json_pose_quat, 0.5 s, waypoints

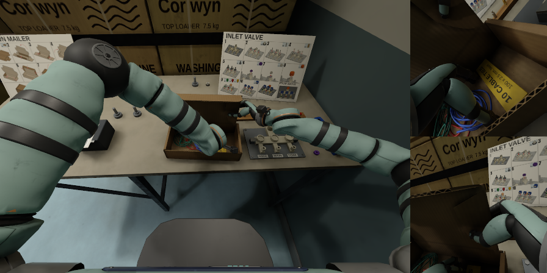R 525 -97 1006, 11 86 -50, 99 -13 0, 5, tips 13 34 102, 17 51 104, 3 52 104. L 454 -32 894, 2 1 -100, -100 4 -2, 79, tips 13 6 104, 17 -86 105, 3 -86 105. Base. Head 0 49. Camera 105 -1 1414, 60 0 -80, 0 -100 0
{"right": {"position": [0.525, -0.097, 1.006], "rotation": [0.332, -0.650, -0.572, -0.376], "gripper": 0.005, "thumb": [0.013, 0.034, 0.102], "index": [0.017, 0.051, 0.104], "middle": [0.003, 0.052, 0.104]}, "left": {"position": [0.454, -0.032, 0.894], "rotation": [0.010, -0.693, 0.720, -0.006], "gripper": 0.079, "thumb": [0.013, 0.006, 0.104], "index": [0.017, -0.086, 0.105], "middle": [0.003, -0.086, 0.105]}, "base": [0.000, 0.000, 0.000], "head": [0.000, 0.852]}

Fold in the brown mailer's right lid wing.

{"right": {"position": [0.514, -0.115, 1.005], "rotation": [0.333, -0.650, -0.571, -0.375], "gripper": 0.008, "thumb": [0.014, 0.033, 0.102], "middle": [0.003, 0.053, 0.104]}, "left": {"position": [0.455, -0.030, 0.886], "rotation": [0.001, -0.693, 0.721, 0.001], "gripper": 0.078, "thumb": [0.014, 0.002, 0.105], "index": [0.017, -0.086, 0.106], "middle": [0.004, -0.092, 0.105]}}
